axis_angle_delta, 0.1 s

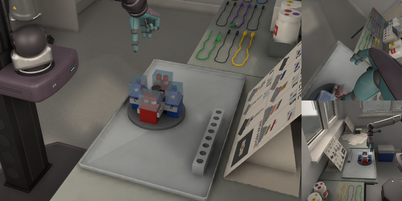R 451 50 223, 2 0 -100, -3 100 -1, 85, tips 15 -4 124, 24 97 126, 7 97 125, -10 40 66, -21 39 59. Base. Camera 882 -968 778, -30 76 -58, 93 36 -1

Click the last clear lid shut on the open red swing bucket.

position: -0.8 0.0 0.5; rotation: 0.22 0.96 0.16 0.4; gripper: 8.6; thumb: 0.0 0.0 0.0; index: 0.0 0.0 0.0; ring: 0.0 0.0 -0.1; little: 0.0 0.0 0.0
base: 0.0 0.0 0.0
